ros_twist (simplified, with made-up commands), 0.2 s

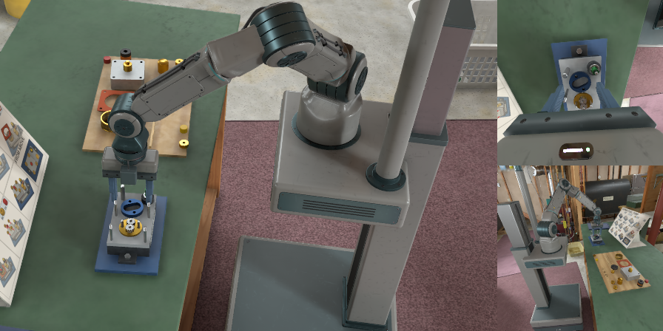R 468 277 94, 0 1 -100, -100 -9 0, 62. Base. Camera 194 1416 1286, 2 -73 -68, -99 -10 8

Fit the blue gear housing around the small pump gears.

twist: {linear: {x: -0.001, y: -0.001, z: -0.080}, angular: {x: 0.00, y: 0.00, z: 0.00}}
gripper: {position: 0.062}
cmd_vel: {linear: {x: 0.000, y: 0.000}, angular: {z: 0.00}}
